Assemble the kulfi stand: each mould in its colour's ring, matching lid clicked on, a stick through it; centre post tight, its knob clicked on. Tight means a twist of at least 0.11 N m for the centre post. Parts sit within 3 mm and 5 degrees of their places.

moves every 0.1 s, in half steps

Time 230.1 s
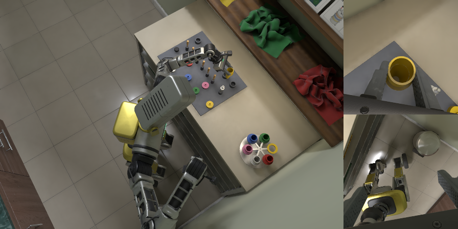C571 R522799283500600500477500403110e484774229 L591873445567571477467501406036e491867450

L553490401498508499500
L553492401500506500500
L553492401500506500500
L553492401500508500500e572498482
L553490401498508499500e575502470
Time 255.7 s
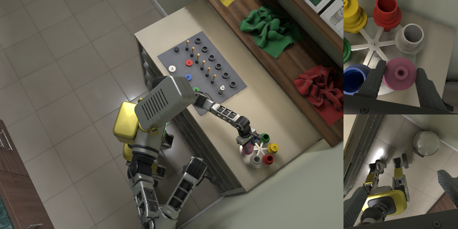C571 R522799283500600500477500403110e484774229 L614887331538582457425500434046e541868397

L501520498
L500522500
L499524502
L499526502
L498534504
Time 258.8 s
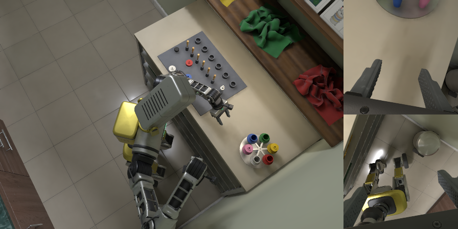C571 R522799283500600500477500403110e484774229 L579890376543582461432500426058e504875438

L436516588499494502500e390474554
L436514588500494500500e387468541
L437514586502494501500
L437514586502492501503
L436514588500492500500
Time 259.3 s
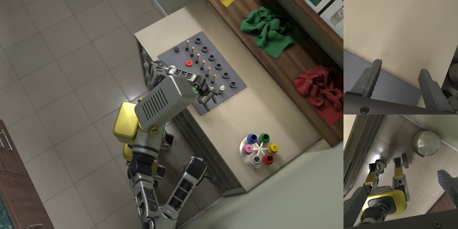C571 R522799283500600500477500403110e484774229 L561893399544582464437500422060e473866448

L435516587500494500500
L436516588500494500500
L438514588502492501500e409474459
L438514588502492501500e423502432
L439514582500494500500e444522420
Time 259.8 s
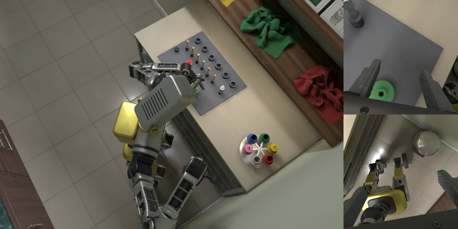C571 R522799283500600500477500403110e484774229 L544897423547582467442500419061e446859439

L447514568500496500500e468530426
L461510553500496500500e485520451
L477508531
L489504515
L495502506
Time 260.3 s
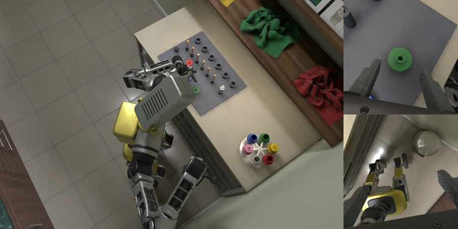C571 R522799283500600500477500403110e484774229 L534899435548582468444500417061e441862428

hold
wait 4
L503500499
hold
L501500498
hold
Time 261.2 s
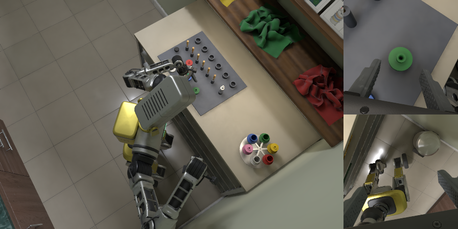C571 R522799283500600500477500403110e484774229 L534899435548582468444500417061e441862428

hold
L509514495
L518530489499500502500
L524540485
L525544483
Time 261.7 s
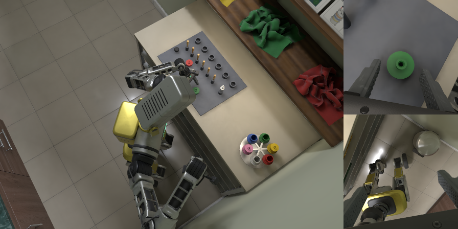C571 R522799283500600500477500403110e484774229 L538906433547582468444499417061e444865428

L520536485
L513524491
L506512496
hold
hold
L500500500500498500472
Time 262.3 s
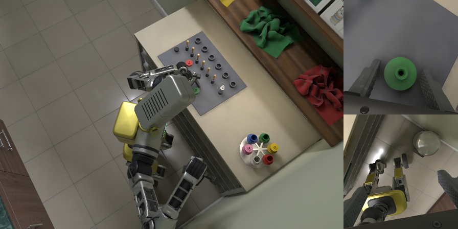C571 R522799283500600500477500403110e484774229 L541910431547582468444500417061e446867427

hold
L501500498500500500500
hold
L503498499
L506484496
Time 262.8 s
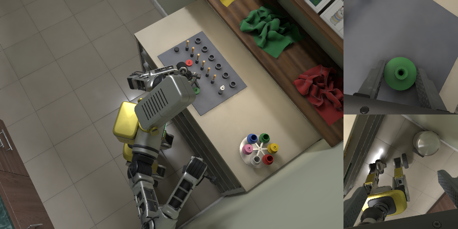C571 R522799283500600500477500403110e484774229 L541910431547582468445499417046e446868427

L517468488
L543458469
L569456450500502500500e566528528
L584456441500504500500e589534531
L584456439e601530530
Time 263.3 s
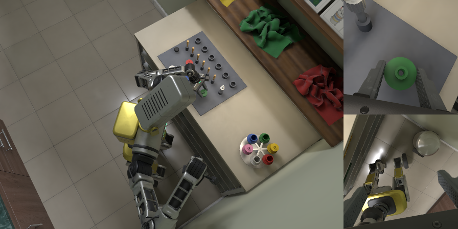C571 R522799283500600500477500403110e484774229 L555900421547582467443499418046e459872433

L585456438500502500500e608524527
L585458438e615518521
L585460438500502500500e619512514
L585460438e619506503
L588464437499504497500e620500491
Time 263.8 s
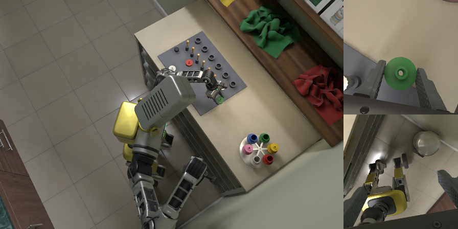C571 R522799283500600500477500403110e484774229 L578889404546582467442500418046e490877438

L591470436e616498480
L591478434e611494467
L590482433500502500500e603490457
L590488431498504499500e596486447
L592492432e588484441
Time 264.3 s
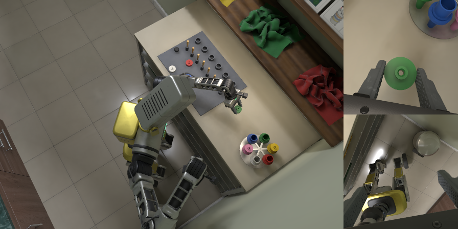C571 R522799283500600500477500403110e484774229 L602883387545582466440500420046e520874429

L592496432e582480436
L591500429501504498500e576474433
L591502429e572468432
L590500431e568464432
L577500441498502499500e556462440
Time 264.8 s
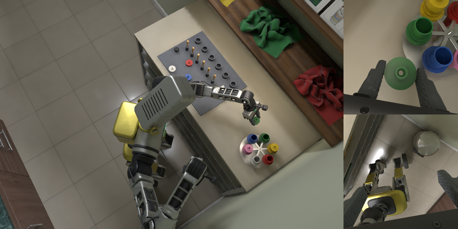C571 R522799283500600500477500403110e484774229 L627882369545583465439500421046e541866412

L559500452e540466450
L536502468
L519504482498502499500
hold
hold
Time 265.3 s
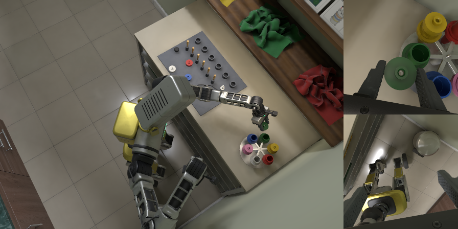C571 R522799283500600500477500403110e484774229 L637882362544582464438500422046e548860405

hold
hold
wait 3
L505504480
L510508458
L516510441501500498500e516482474
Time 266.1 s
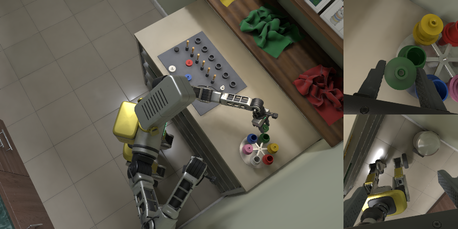C571 R522799283500600500477500403110e484774229 L638883358544582464437499422046e549859402

L517514438
L513518456
L505522474e505494489
L501520492e502496505
L500518500e501500507
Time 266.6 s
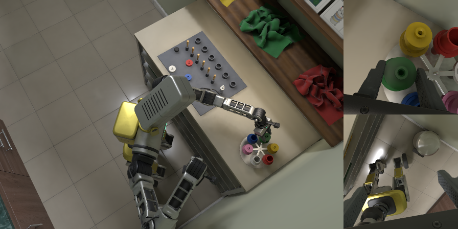C571 R522799283500600500477500403110e484774229 L641888348545582464437500422046e551856397

L499520502
L500526500
L500526500
L499534502
L499536502
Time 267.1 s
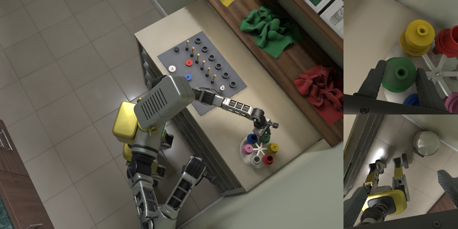C571 R521799283500600500477500403110e484774229 L641891348547580463437500422046e551857398

hold
L497534501
hold
hold
L497518501
L498506499
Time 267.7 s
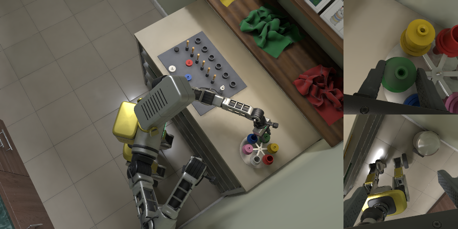C571 R521799283500600500477500403110e484774229 L641891348546581463437500422046e551857398

L498502499
L498502499501500503512
hold
hold
hold
L499496502
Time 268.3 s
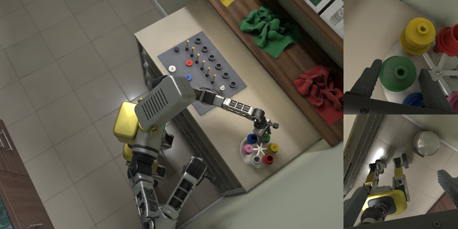C571 R522799283500600500477500403110e484774229 L640891348545582464437500422058e551857398

L494482504
L486466511
L471464526500498500500
L455472541502496501500
L439486558502494501500
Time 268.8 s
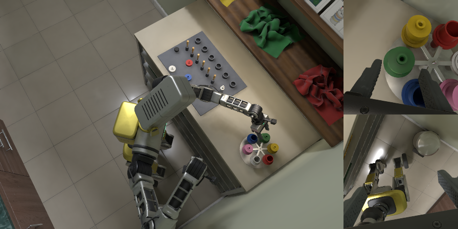C571 R522799283500600500477500403110e484774229 L634884353546582465439500421058e548859405

L425498569500494500500e446544572
L418506575499494502500
L416508574499494502500
L418512575499492502500
L417514577500490500500
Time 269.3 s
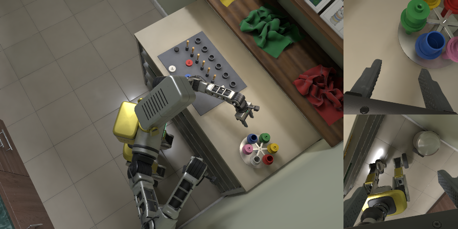C571 R522799283500600500477500403110e484774229 L613885373548582468444500417058e531869426

L417514577500488500500e416514570
L418514575499490502500e411508565
L418514575499490502500
L420514576500492500500
L420516576502492501500
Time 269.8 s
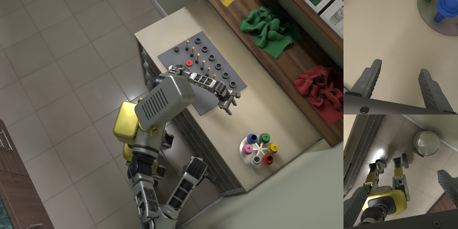C571 R522799283500600500477500403110e484774229 L591888393551581472452500412058e506869444

L418516575501492503500e389484542
L418514575499490502500e381486525
L418514575500490500500e374484511
L417516577502490501500e374480498
L419516578502490501500
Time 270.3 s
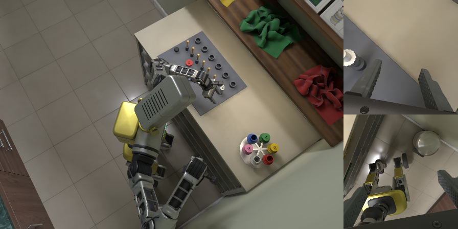C571 R522799283500600500477500403110e484774229 L569891412553582477459500409058e475864450

L419516578500492500500
L419514578500492500503
L419514578500490500500e397490436
L419514578502490501500e416516409
L417516577501490503500e435526401
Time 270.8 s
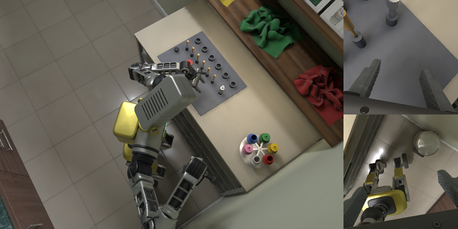C571 R522799283500600500477500403110e484774229 L547895433555582481467500406061e446861436

L418516575499492502500e455522410
L419516573500492500500e469516422
L421516572500492500500e476508441
L433514562500492500500e481498465
L448510547499494502500e483490484
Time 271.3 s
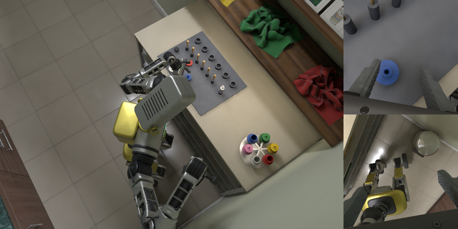C571 R522799283500600500477500403110e484774229 L525898451556582485474500403061e437863418

L467506529499496502500e493496490
L484504517e501506492
L495502506e503508493
hold
hold
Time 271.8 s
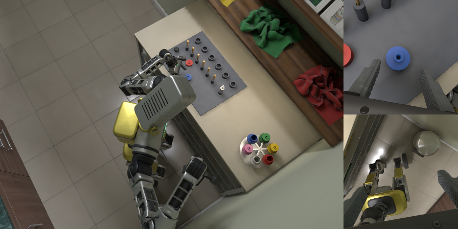C571 R522799283500600500477500403110e484774229 L521899456556582486476500403061e436864416

hold
L510514502
L523530504
L531540499502498501500
L531542494
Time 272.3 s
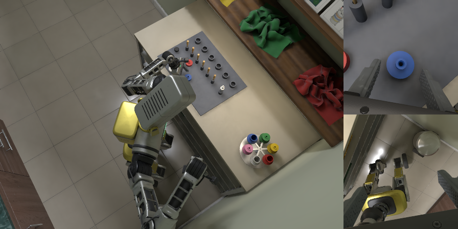C571 R522799283500600500477500403110e484774229 L525906456555582487477500403061e439866417

L525536494
L517526497
L510512498
hold
hold
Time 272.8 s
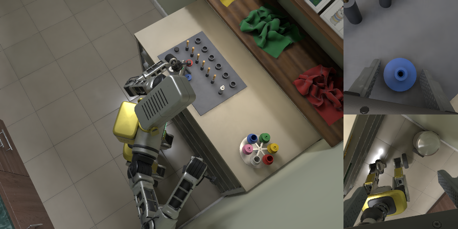C571 R522799283500600500477500403110e484774229 L529910455555582487477500403061e442869417

L497500501500500500472
hold
hold
hold
L501498498
L507486494
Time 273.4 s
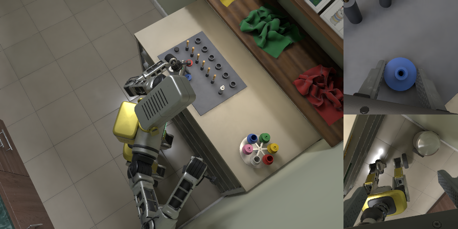C571 R522799283500600500477500403110e484774229 L529910455555582487477500403046e442869417

L516472483
L538470460500506500500
L560476435500510500500
L574478424500512500500e541530512
L576478420499512497500
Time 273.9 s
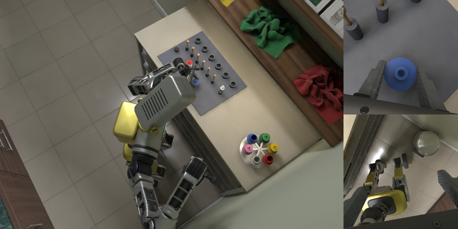C571 R522799283500600500477500403110e484774229 L543903440554582483470500405046e447872419

L576478418498510499500
L576478418500510500500
L576478420500510500500
L576480420500512500500e585530512
L576480420500512500500e592528506
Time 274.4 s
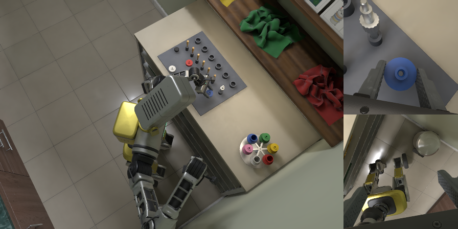C571 R522799283500600500477500403110e484774229 L563897419552582478461500408046e466880424

L576478420498510499500e595524503
L576478420498510499500e599518499
L576478418500510500500e603512491
L576480418500512500500e602506483
L576480420500512500500e599502475
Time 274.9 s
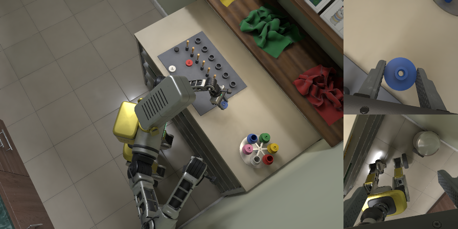C571 R522799283500600500477500403110e484774229 L584892397550582473452500413046e493884423

L576478420499510497500e597496474
L574478419499510497500e595482488
L576478420498512499500e595476484
L576478420498512499500e593474469
L575480417498510499500e589466472
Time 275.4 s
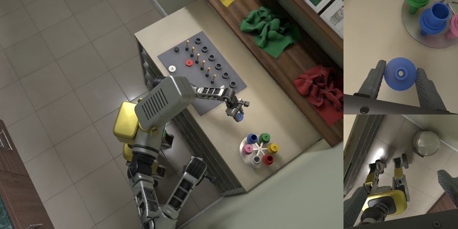C571 R522799283500600500477500403110e484774229 L605886376547582468443500418046e520880417

L573480421500510500500
L563482434498510499500
L549486445498508499500
L529492465
L515496482e515488496
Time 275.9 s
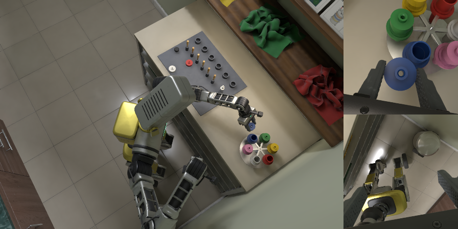C571 R522799283500600500477500403110e484774229 L618883362545582465438500421046e536872409

L505498494
hold
hold
L506504481500502500500
L512506459e515490487
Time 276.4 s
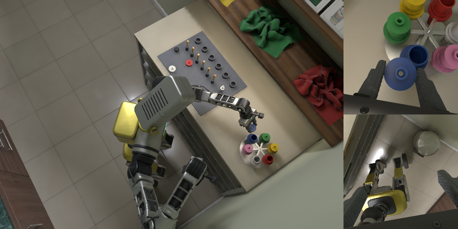C571 R522799283500600500477500403110e484774229 L619883358545582464438500422046e537871408

L517510442e522484481
L517514438498500499500e519486471
L512518453e510492478
L506522476e504496495
L502520490e501498507
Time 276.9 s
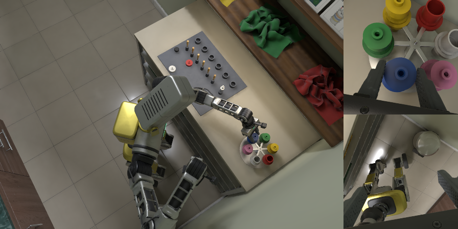C571 R522799283500600500477500403110e484774229 L623888347545582464438500422046e541868404

L501520498e500500511
L500520500
L499524502
L499524502
L499534502
